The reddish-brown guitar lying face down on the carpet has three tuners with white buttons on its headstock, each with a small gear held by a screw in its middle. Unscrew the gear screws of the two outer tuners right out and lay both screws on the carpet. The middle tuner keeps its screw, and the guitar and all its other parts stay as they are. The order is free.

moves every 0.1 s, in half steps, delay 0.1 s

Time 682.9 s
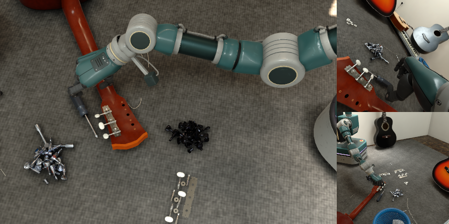C562 R468724381482598503413485453023t516521607i516574608m506544574r490540566l479539560e577683382

R516502501486504482500t501509499i501488499
R515502499486506482500i501492500
R515500499486504482500
R515500499485504481500t500505500i500496500
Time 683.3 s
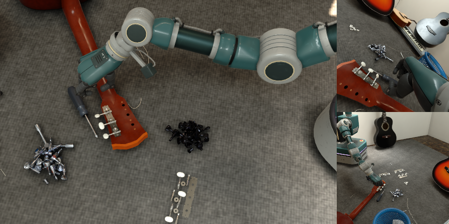C562 R472725380495600494410492457009t517530606i518564608m506543574r490540566l479539560e575681382

R513504500488504481500t499495500i500497499l500500499
R513510500490504485500t500499499i501494498m500500498r500500498l500501498
R512522498492504489500t500501500i500499500m501500500r500501500l501500500
R509532495494502492500t501503500m500500501r500500501
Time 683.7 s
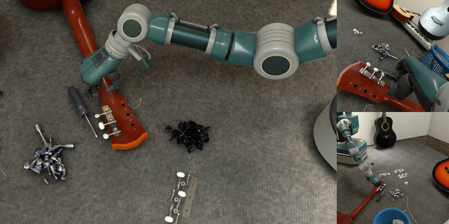C562 R475728380505599486408499460007t517529606i518559607m506543573r490540565l479539559e573679384

R508540494495500496500t501504501r500500501l500500501
R507540492t500500499i500498499
R505534493t500503498i501496498m500500498r500500498l500500498
R504524495t500500499i500499500m500501500r499500500l501500500
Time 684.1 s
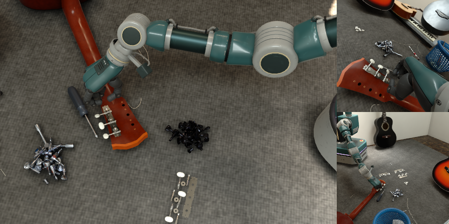C562 R476736378508598483408500460004t518532606i518559607m506543574r490540566l478539559e573678384

R502512499t500502500i500498500m500500499r500500499l500500499
R500504500t500500501i500502501m500500501r500500501l500500501
hold
Rt500500501
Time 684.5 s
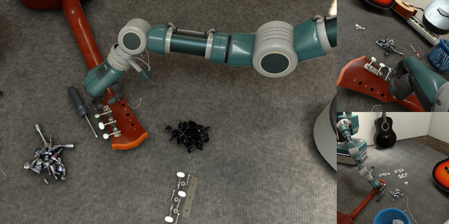C562 R476738378508598484408500460003t518533606i519560608m506543574r490540566l479539559e573678384

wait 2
R503506501t500501500i500499500
R505512502t500504498i500496498m500500498r500500498l500500498
R504514500t500501499i500499499m500500501r500500499l501500500
R502508499t500503499i500498499m500500499r500500498l500500499
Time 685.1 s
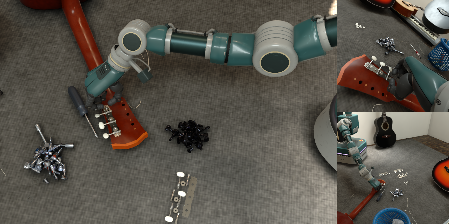C562 R476740378508598484408500460000t518535606i519558607m506543573r490540565l478539559e573678385

R500504500t500502499i500498499m500500497r500500497l501500497
Rl501500497
R502500499t500502500i500498500m500500497r500500497
Rt500498502i500502502m500500502r500500502l500500502
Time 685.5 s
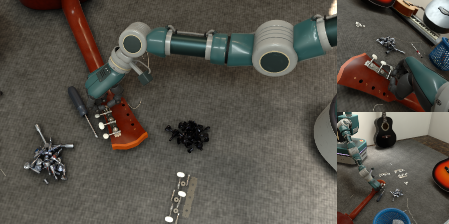C562 R476742378508598484408500460000t518538605i519556606m506543570r490540562l479539556e573678385

Rm500499503r500501504l500500502
hold
Rm500500502r500500502l500500502
hold
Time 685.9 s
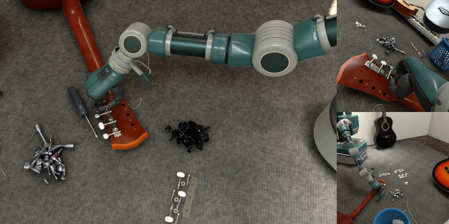C562 R476742378507598484408500460000t518536607i519558608m506543573r490540566l479539559e573678385

R502500499m500501501
R502502499
R502502499
R500500500
R500500500
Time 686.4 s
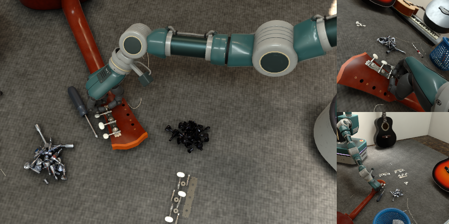C562 R477743378508598484408500460000t518535607i519558608m506543574r490540566l479539559e573678385

R502502499
R501502497
R501502497
R503496501i499500500
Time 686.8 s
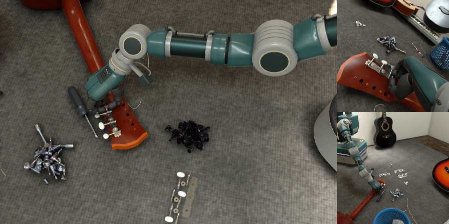C562 R476743377507598483408500460000t518535607i519558608m506543574r490540566l479539559e572677385

R503496501
hold
hold
hold
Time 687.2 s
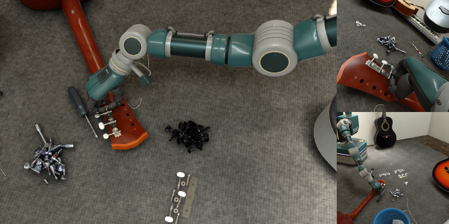C562 R477743378508598484408500460000t518535607i518558608m506543574r490540566l479539559e573678385

hold
R501496502
R501494502
R501494502
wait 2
Rt500504499i501495500
hold
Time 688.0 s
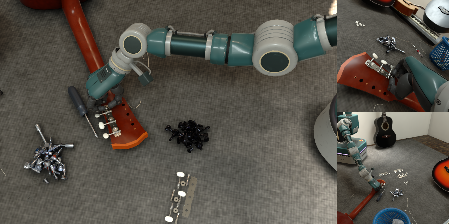C562 R477743378507598484408500460000t518535607i518558608m506543574r490540566l479539559e573678385

Rt500504500
R502498499503500501500i500501499
Rt500500501
Rt500500498i500497498r500500499
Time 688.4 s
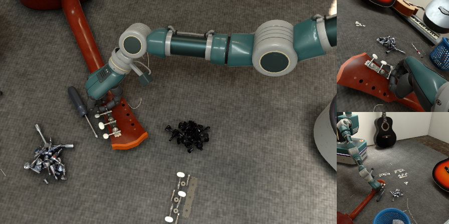C562 R477742378507599485408500460000t517539607i519556608m506543574r490540566l479539559e573678384

Rt500501498i500495498m500500497r500500497l500500498
Rt500500499i500496499
R501498502m500500497r500500497l501500497
Rm500500497r500501498
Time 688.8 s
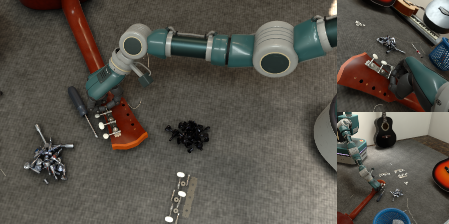C562 R476742378507599485408500460000t517539606i519556608m506543572r490540563l479539558e573678384

Rm500500497r500501498l500501498
Rt501501499i501496498m500500497r500501498l500501498
Rt501502499m500500497r499501498
Rr499501497l500501498
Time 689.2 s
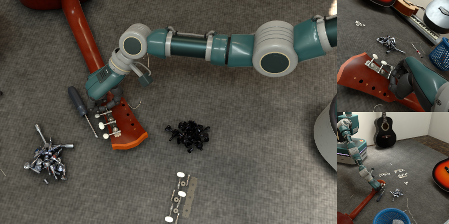C562 R476742378507599485408500460000t518539606i519556608m507544568r490541561l479540555e573678385

R501496502m500501498l500501498
R500494500m500501498r500501498
R500492500t500502499l500500499
R501488502r500501499
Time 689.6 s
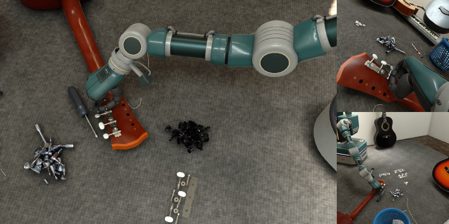C562 R476742378507599485408501460000t518538606i519555608m507545565r490542558l478541553e573678385

R501486502i500496498
R501486502t500502499i500497499
R499484503
hold
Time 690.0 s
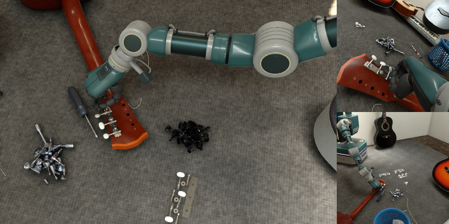C562 R476739378507599485408500460000t518540605i519552606m507544565r490543558l478541553e573679385

hold
hold
R501504497i500498500
R501508497t500499500i500501500m500500502r500499502l501500502
R501510497498500501500t500497501i499505501m500498504r500498504l500500503
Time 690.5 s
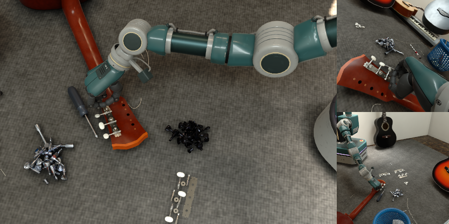C562 R476740378507599485408501460000t518540605i519552607m507544565r490543558l478541553e573678385

R500506500t500495501i499507501m500499508r500498507l500499503
R502504499t500496501l500499502
Rr500500504l500500502
Rm500500502r500500502l500500502
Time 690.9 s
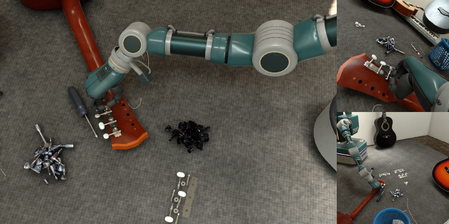C562 R476742378507598484408500460000t518536606i518559608m507543572r490540564l478540556e573678385

Rm500500502
Rl501500501
Rl501500501
hold
R500500500
R501502497l500499501
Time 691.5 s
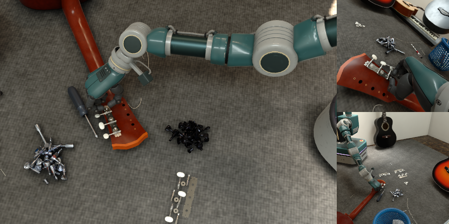C562 R476742378507598484408500460001t518535606i518559608m507543574r490540566l479540558e573678385

hold
R502500499
hold
R500500500
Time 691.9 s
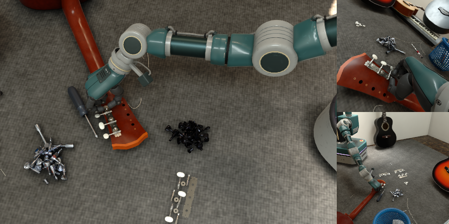C562 R476742378507598484408500460001t518535606i518559608m507543574r490540566l478539559e573678385

R500500500
R502500499
hold
R502500499
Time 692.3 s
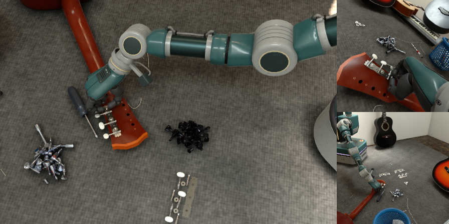C562 R476743378507598484408500460001t518535606i518559608m507543574r490540566l478539559e573678385

hold
R500500500
hold
R502500499
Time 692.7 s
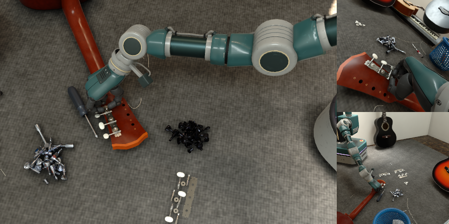C562 R476743378507598484408500460001t518535606i518559608m507543574r490540566l478539559e572677385

R502498499
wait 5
R501496502t500500501
R501494502
hold
hold
hold
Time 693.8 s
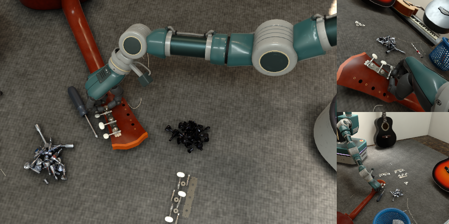C562 R476743378507598484408500460001t518535607i518559608m507543574r490540566l478539559e573678385

Rt500505499i501495500
hold
Ri501495500
Rt500497500
Rt500500498i500498498m500500499
Rt500502498i500497497m500500497r500500497l501500498
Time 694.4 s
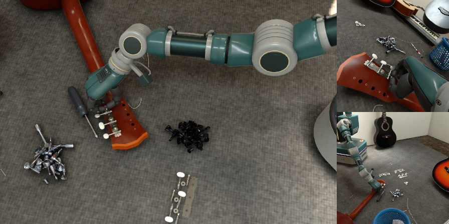C562 R476743378507598484408500460000t517536606i519555608m507543574r490540566l478539559e573678385

hold
Ri500497500m500500497r500500497l501500497
Rm500500497r500500497
Rm500500497l500500498
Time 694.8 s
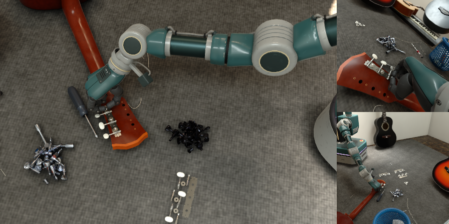C562 R476743378507598484408500460000t517537606i519554608m507543571r490540563l479539556e572678385

Rt501502499i501497498m500500497r500501498l500501498
Rt501503499m500500497r500501498
R502498499r500501498l500501498
Rm500501498
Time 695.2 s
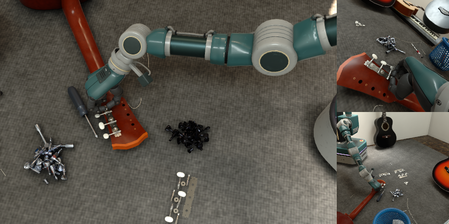C562 R476743378507598484408500460000t517538606i519554608m507544566r490541560l479540554e572678385

R500496500r500501499
hold
Ri500496498m500500501
R500494500
hold
Rt501504498l500500501
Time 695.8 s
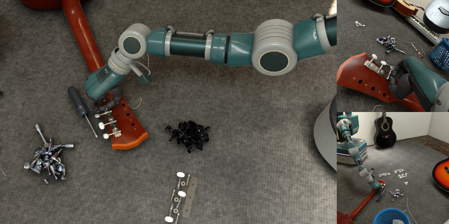C562 R476742378507598484408500460000t517537606i519554608m507544567r490542559l479540553e572678385

R501494502i501496498
R501492502
Ri501495497
R500492500t501505498i501494497m500500499r500500499l500500499
R500492500
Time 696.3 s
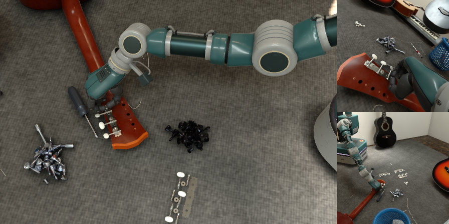C562 R476742378507598484408500460000t518538606i519553608m507544567r490542559l478540554e573678385

R502494499t500507497i501494497m500500497r499501498l500501498
hold
R500496500t501508495m500501498r500501498l501501498
hold
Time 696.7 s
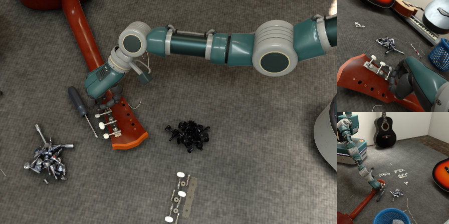C562 R476741378507598484408500460000t518537607i519551607m507544564r490543557l478541552e573678385

R501496502
hold
hold
R502494499
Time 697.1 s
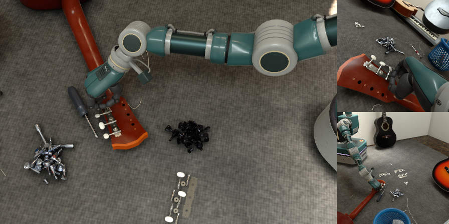C562 R476741378507598484408500460000t518537607i519551607m507545563r490543556l479542551e573678385

R502492499
R500490500
R500488500
R499480503
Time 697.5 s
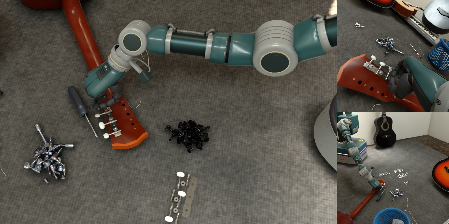C562 R476740378507598484408500460000t518537607i519551607m507545563r490543556l479542551e573678385

R501476502
R502472495502500499500
R506470486503500501500
R512472471503500501500
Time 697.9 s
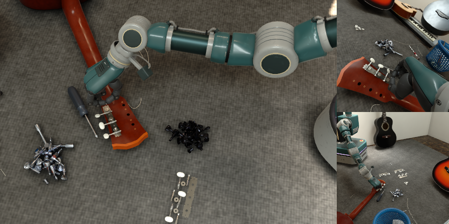C562 R476735378507599485408500460000t518537607i519551607m507545563r490543556l479542551e574680383

R518480457504500503500t500509494i500496499m500500499
R520486440506500503500
R527494427508500503500
R529498417508500503500
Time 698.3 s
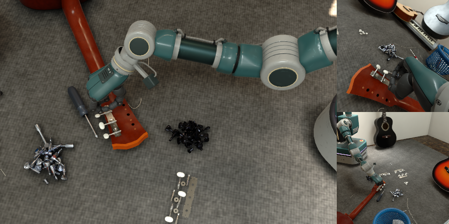C562 R480731368505599488408500460000t518537607i519552607m507545563r490543556l479542551e580686376

R531500413508498503500
R531500413506498503500
R532500415506500503500e533522469
R529504417509500504500e528520490
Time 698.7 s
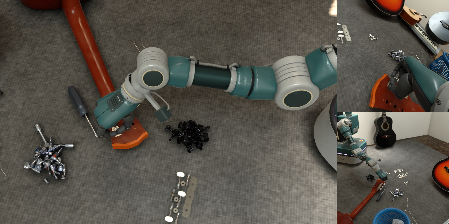C562 R486732350503600494408500460000t517537607i519552607m507545563r490543556l479542551e588692367

R527508422508500503500e521516505
R525518437505500502500e514512509
R519526449504500503500e509508509
R514538466e506504511
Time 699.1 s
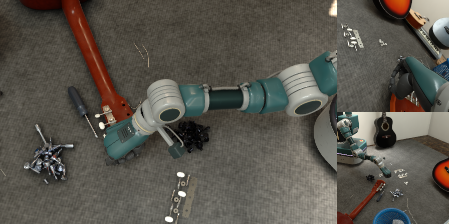C562 R491734336501600499408500460000t517537607i519552607m507545563r490543556l479542551e591694368

R508544480501500502500i501497500e504502507
R504546491
R503544496
R502534499
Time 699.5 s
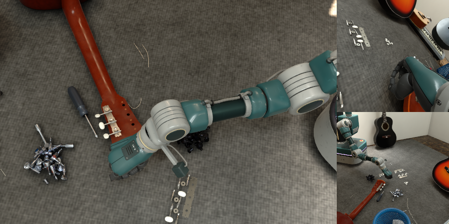C562 R493744332500600500408500460000t517537607i520552608m507545563r490543556l479542551e592695369

R501524502
R501514502
R500506500i500495497
R500502500t502504497i500495496m500500501
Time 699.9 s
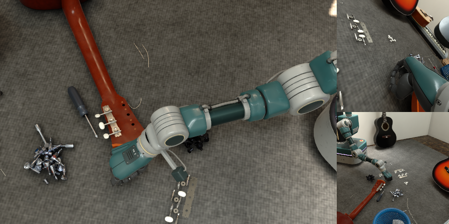C562 R493749332500600500408500460000t517540605i520554610m507545563r490543556l479542551e592695369

Rt501502499m500499502r500500501l500500501
Rt501501501i501494496m500499503r500499502l500499502
Rt501502500i501494496
Rt501503500m499500500r499500500l500500501
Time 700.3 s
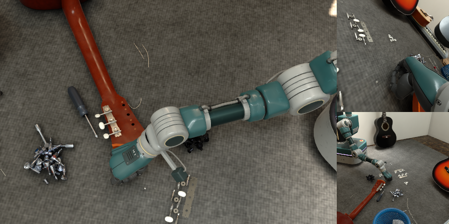C562 R493749332500600500408500460000t517541604i519552608m507544565r490542558l478541552e592695369

Rt501504499i501494496r499501499l500501499
Rm500501498r500501498
hold
R502496499t500499500i500500498m500500502r500499502l501499501
R504494498t500493502i499508499m500498507r500497504l500499503
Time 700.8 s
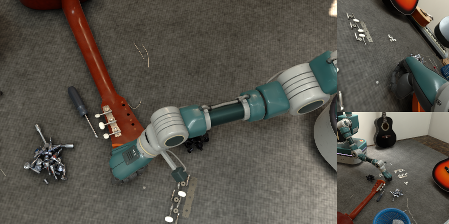C562 R493749332500600500408500460000t517541604i519552608m507545564r490542557l478541552e592695369

R509492495t500490502i499512499m500499509r500498508l500499505
R517492493t500491502i499510500l500499504
R524492490m500500505r500500504e515512512
R527494488r500500502l500500502e516512521
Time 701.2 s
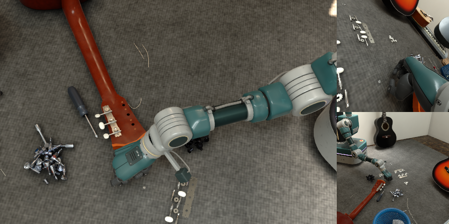C562 R496747330500600500408500460007t517531606i518563607m507544573r490540565l478540557e594697370

R528500490t500499500
R527502488r500500501
R524504490l501500501e514510506
R517502493l501499501e507506512
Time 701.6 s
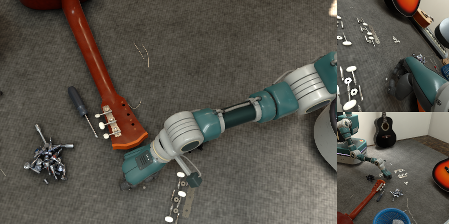C562 R501748328500600500408500460008t517531606i518563608m507543575r490540566l478540558e598699372

R508504498e499500516
R502502499e495498512
hold
hold
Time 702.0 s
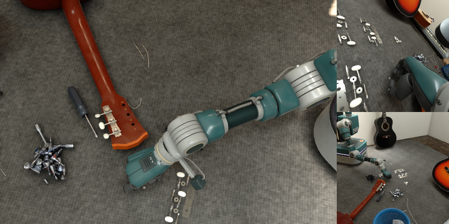C562 R503749328500600500408500460008t517531606i518563608m507543575r490540566l479539559e598699375

hold
R500498500
R504502498
R505506497
R504508498
R503506501
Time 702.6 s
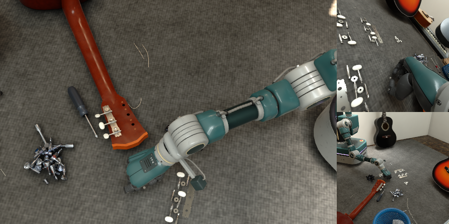C562 R503750327500600500408500460008t517531606i518563608m507543575r490540566l479539559e599699374

R500504500
R500504500
R500504500
R502504499
